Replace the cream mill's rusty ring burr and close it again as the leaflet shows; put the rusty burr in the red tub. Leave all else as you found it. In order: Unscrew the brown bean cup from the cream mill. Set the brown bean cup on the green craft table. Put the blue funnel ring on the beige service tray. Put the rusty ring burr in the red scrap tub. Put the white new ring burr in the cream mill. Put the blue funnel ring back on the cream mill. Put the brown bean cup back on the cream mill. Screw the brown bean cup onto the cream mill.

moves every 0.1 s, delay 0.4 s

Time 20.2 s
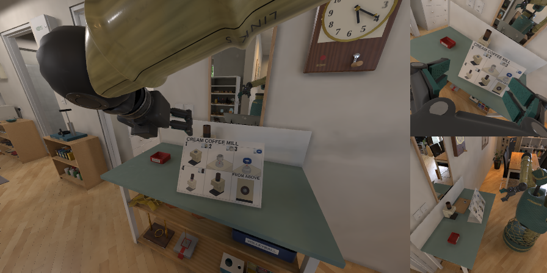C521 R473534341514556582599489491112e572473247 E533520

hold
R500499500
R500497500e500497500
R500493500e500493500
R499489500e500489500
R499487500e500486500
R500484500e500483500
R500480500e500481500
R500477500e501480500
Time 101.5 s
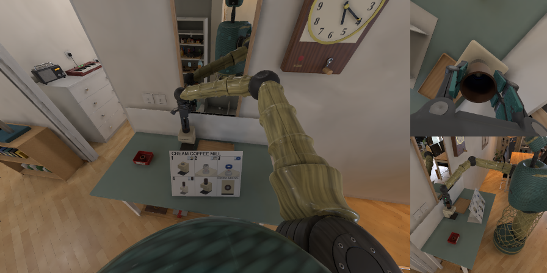C545 R461663440500600500484500599055e557564380 E479544

R500503501500552500500
R500502501500552500500
R500502501500552501500
R500502501500552501500
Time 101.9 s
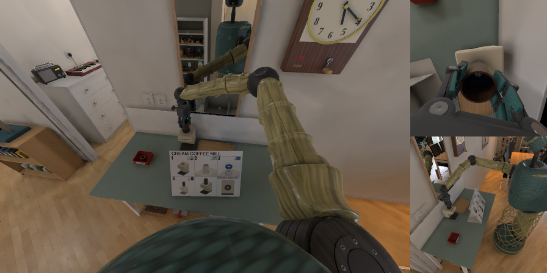C545 R461663441500600500558500582055e555561380 E479544

R500502501500551501500
R500502501500552501500
R500502501501553501500
R500502500501554500500
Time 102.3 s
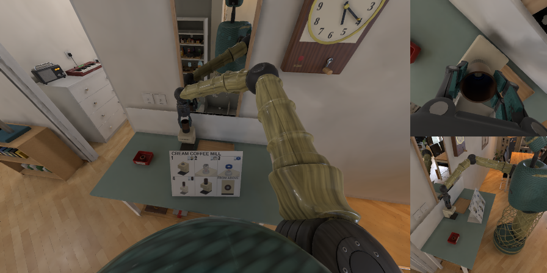C545 R461663441500600500598500517055e552557379 E479544

R500502500501554500500
R500502500500554501500
R500502500500554501500e488485496
R500502500501552500500
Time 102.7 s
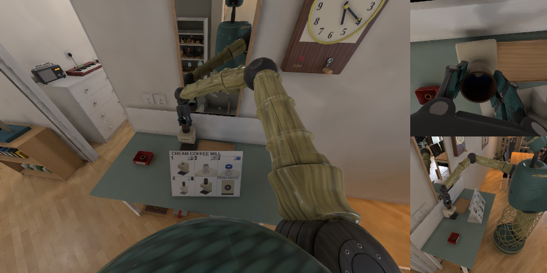C545 R461663441500600500582500443055e549553378 E479544

R500501500501540500500
R500501500501525500511
R500501501501512500500
hold
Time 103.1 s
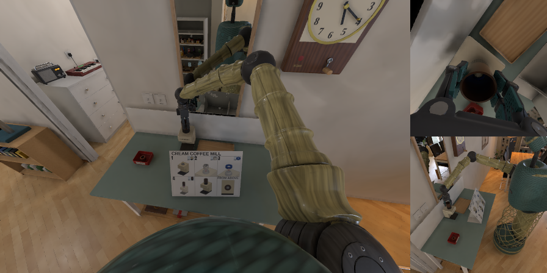C545 R461664441500600500506500400055e544546376 E479544

R500500500
R500499499500496500500
R500499499500477499500
R500500500500457499500
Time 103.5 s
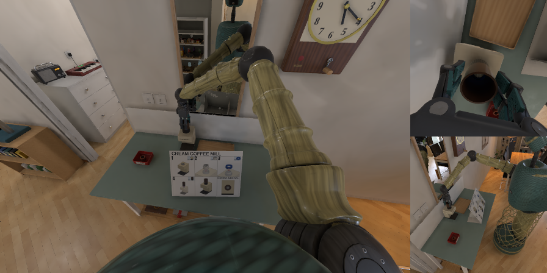C545 R461664440500600500483500402066e542544375 E479544

R499501501500448500500
R500501501500447500500
R499500500500448500500
R499500499500448499500
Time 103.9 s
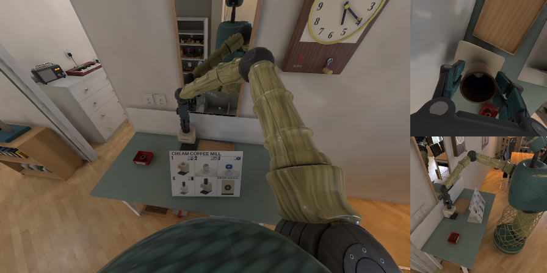C545 R462664440500600500506500400066e543545376 E479544

R499500499500448499500
R499500500500448500500
R499500499500448500500
R499500499500448500500
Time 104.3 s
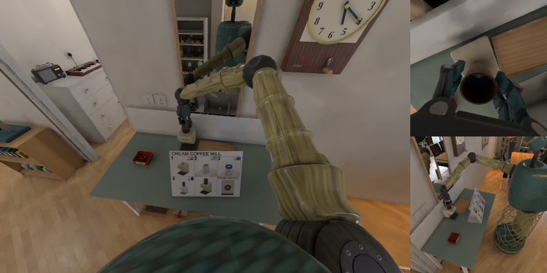C545 R461664441500600500576500435066e548551377 E479544

R499500499500448500500
R500500499500448500500
R499500499500448500500
R500501499500448500500
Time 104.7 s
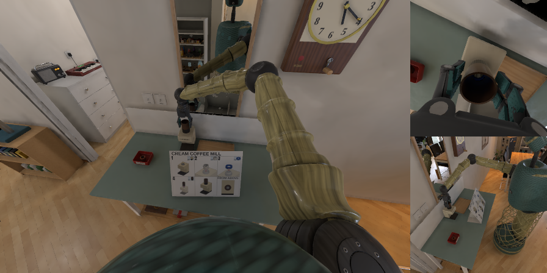C545 R461664441500600500600500508066e551556378 E479544

R500500499500448500500
R500499500500448500500
R500500499500448499500
R499500499500448499500e505513501
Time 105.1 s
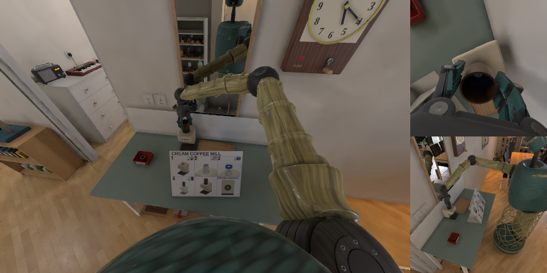C545 R461664441500600500564500577066e554561379 E479544

R499500499500448500500
R500500500500448500500
R501500499500448500500
R500500500500449500500
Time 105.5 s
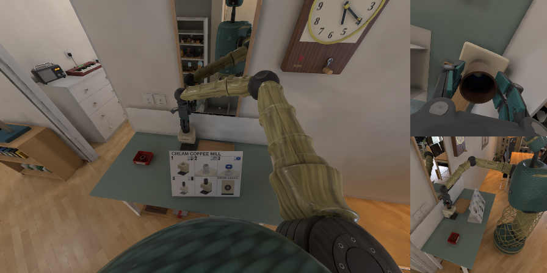C545 R461664440500600500490500600066e556564380 E479544

R499500500500450500500
R500500500500451500500
R500500499500451500500
R500500499500450500500
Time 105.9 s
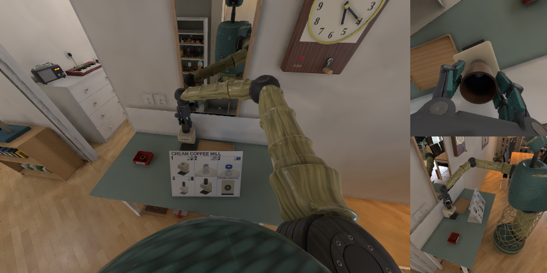C545 R461664440500600500423500563066e559569380 E479544

R500500500501450499500
R499499500501462500500
R499499499500482500500
hold
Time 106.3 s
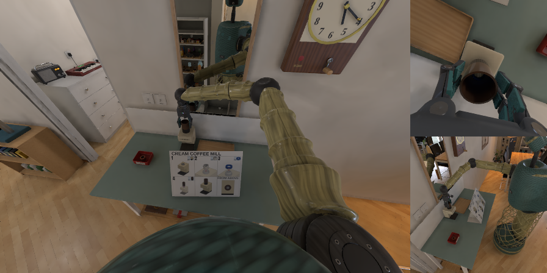C545 R461664440500600500400500493066e560571380 E479544

hold
R499500500500500500479
hold
hold
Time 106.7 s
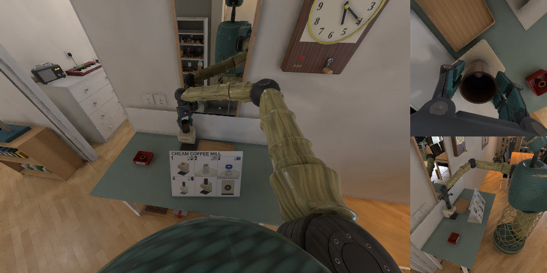C545 R461664440500600500413500451066e560573380 E479544

hold
hold
hold
R500500499500522500500
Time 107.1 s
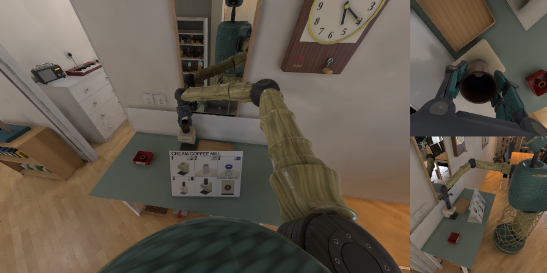C545 R461664441500600500413500451055e560573380 E479544

R500500499500543500500
R500500499500550500500
R499500499500551500500
R499500499500551500500
R499500499500551501500
R499500500500551501500
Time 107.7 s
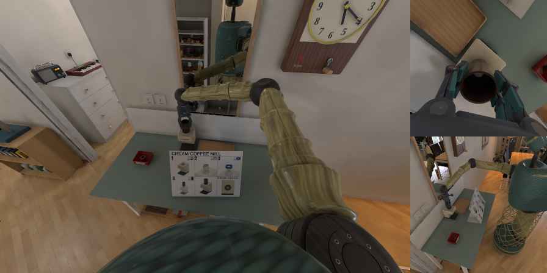C545 R461664441500600500402500480055e560572380 E479544

R499500500500551500500
R499500500500550500500
R499500500500550501500
R499500500501551501500
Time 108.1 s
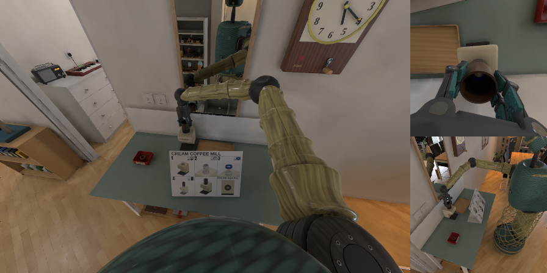C545 R461664440500600500416500554055e558569380 E479544

R499500500501551500500e499495499
R499500500500551500500
R499500500500551500500
R499500500501550500500
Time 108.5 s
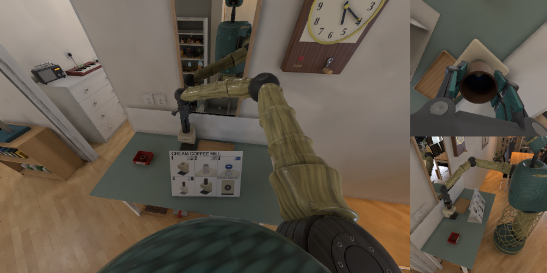C545 R461664440500600500477500597055e557566380 E479544

R499500500500550500500
R499499500500551500500
R499499500501551500500
R500499501501551500500
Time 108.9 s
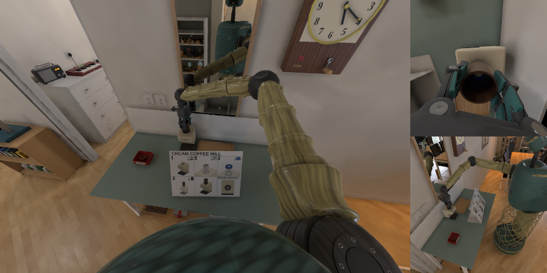C545 R461664440500600500552500585055e556564380 E479544

R500499501500551500500
R500499501500551500500
R500499501501551500500
R500499501501552500500
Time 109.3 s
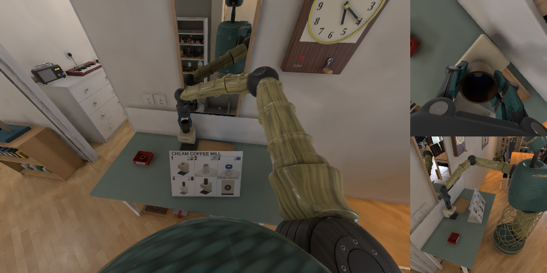C545 R461665440500600500597500525055e554560379 E479544

R500499501501553500500
R500499500501554500500
R500499500501554500500
R500499500501551500500
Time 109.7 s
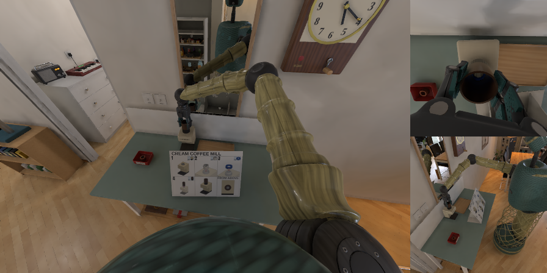C545 R461665440500600500587500450055e551556379 E479544

R500499500501538500500
R500499500501524500511
R500499500501512500500
hold
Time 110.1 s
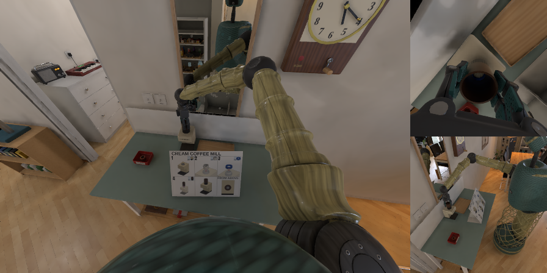C545 R461665440500600499524499403055e548551378 E479544

hold
R499499500500496500500
R500499500500478500500
R500500500500458500500
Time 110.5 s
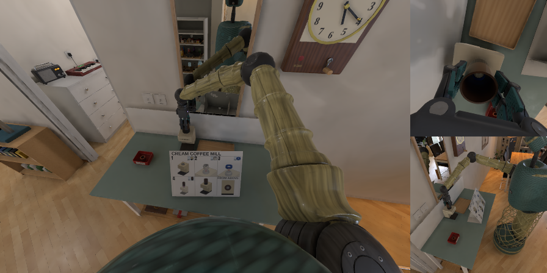C545 R461665440500600500483500402066e545548377 E479544

R501501500500449499500
R500501500500448499500
R499500499500448500500
R499500499500448500500
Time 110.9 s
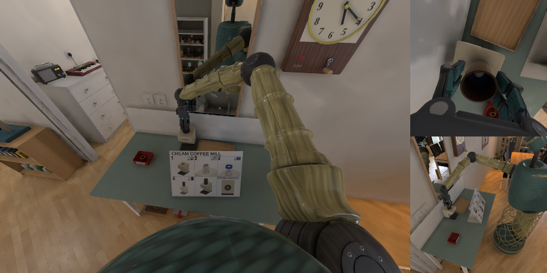C545 R461664441500600500497500400066e546549377 E479544

R500499499500448500500
R500500500500448500500
R500501500500448500500
R500500500500448500500
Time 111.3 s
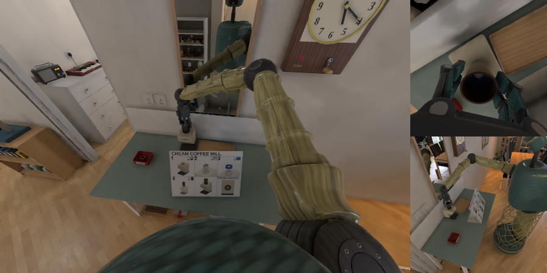C545 R461665440500600500568500427066e550555378 E479544

R499499499500448500500
R499500499500448500500e507515502
R500500499500457500500
R500500500500478500500
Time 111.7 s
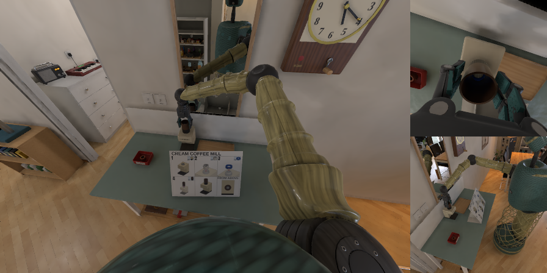C545 R461665441500600500600500497066e553559379 E479544

hold
hold
R500500499501500500479
hold
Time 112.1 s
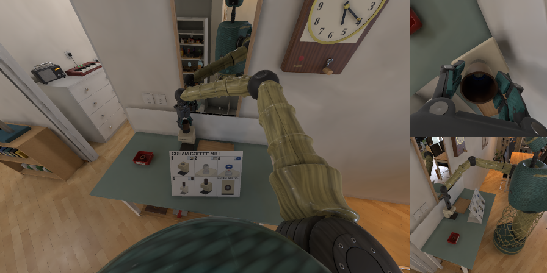C545 R461665440500600500576500565066e556564380 E479544

hold
hold
hold
hold
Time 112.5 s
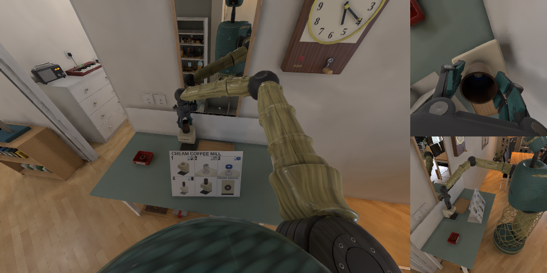C545 R461665441500600500573500569065e556564380 E479544

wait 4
R500500500500521500500
R500500500499542500500
R500500500500549500500
R500500500500550501500
R500500500500550501500
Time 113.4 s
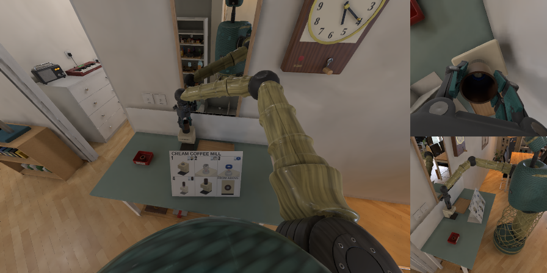C545 R461665440500600501573500569054e556564380 E479544

R500500500500549501500
R500500500500549501500
R500500500500547501500
R500500500501536501500
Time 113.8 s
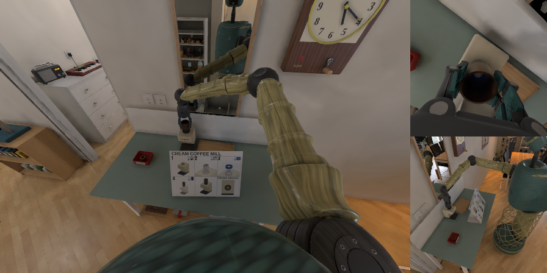C545 R461665441500600500600500507054e554561379 E479544

R500500500501524501500
R500500500501517501500
R500500500501512501500
R500499500501508501500
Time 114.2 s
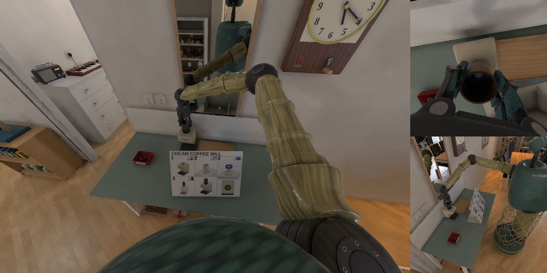C545 R461665440500600500574499433054e551557379 E479544

R500499500501505500500
R500499500501503500500
R500499500501503501500
R500499500501503501500
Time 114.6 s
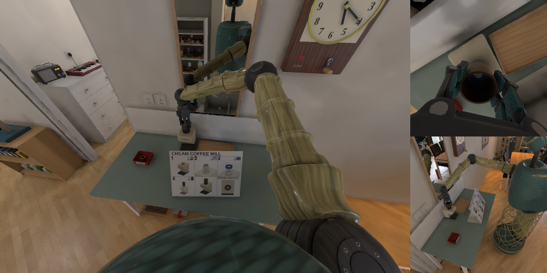C545 R461665440500600500559499419054e551556379 E479544

R500499500501503500500
R500499500501504500500
hold
R500499500501503501500
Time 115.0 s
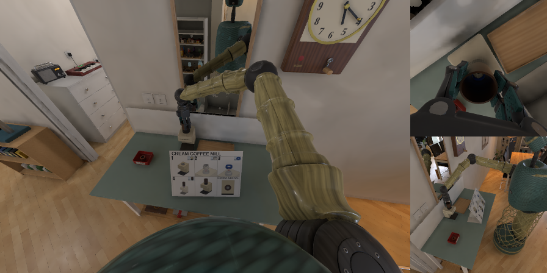C545 R461665440500600500554499416054e551556378 E479544

R500499500501504501500
R500499500501504500500
R500500500500500500500
hold
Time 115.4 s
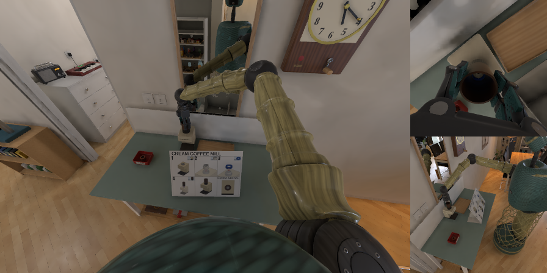C545 R461665440500600500551499414054e551555378 E479544

hold
hold
hold
R500500500500500500525
R500497499501500500500
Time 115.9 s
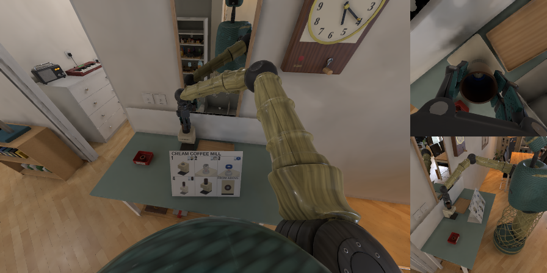C545 R461665440500600500550500413054e551555378 E479544

R501482498502498500500
R501467495503495501500
R504465489508487503500
R508473483512479504500
R509482480515475503500
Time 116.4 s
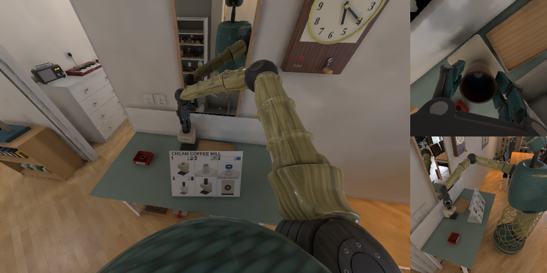C545 R461664440500600500550500413077e551555378 E479544

R509490481516475502500
R508494480516476500500
R508493480516476499500
R508493480517476498500
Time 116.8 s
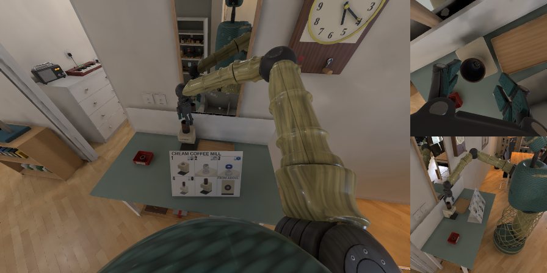C545 R464651435494599514568514428080e561544375 E479544

R509494480518477497500e521488490
R508494480519478495500e519491491
R508494481519479494500
R508494482518481494500
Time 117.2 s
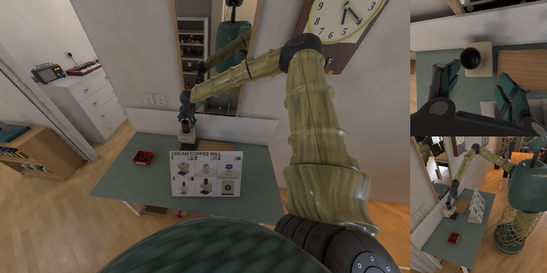C545 R468648427485593535589528464080e573535370 E479544

R507494484517484494500
R505496487513488495500
R503498492508492496500
R501499497504496498500
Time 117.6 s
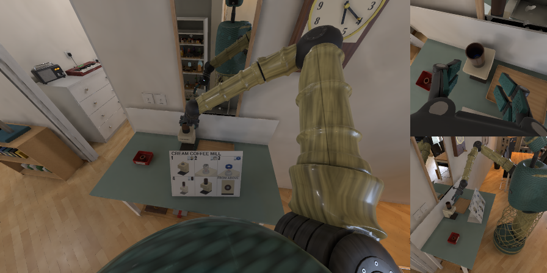C545 R471645418476581553596526504080e581530366 E479544

R500499499
hold
hold
hold
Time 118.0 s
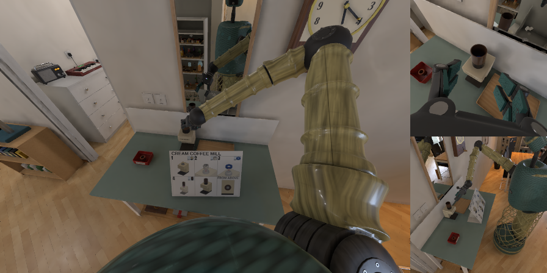C545 R473643413471573562596517524080e587530364 E479544

hold
hold
hold
hold
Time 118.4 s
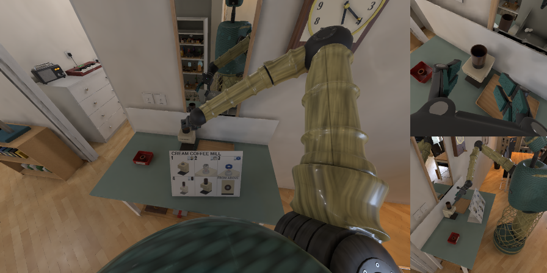C545 R474643413471573562596517524080e587530364 E479544

hold
hold
hold
hold
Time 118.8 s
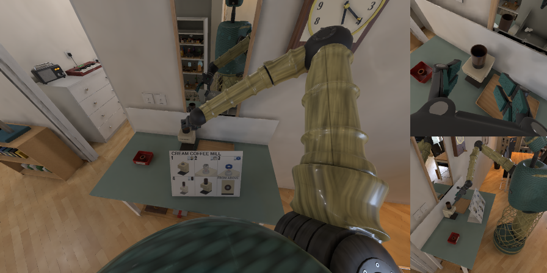C545 R474643413471573562596517524080e587530364 E479544

done
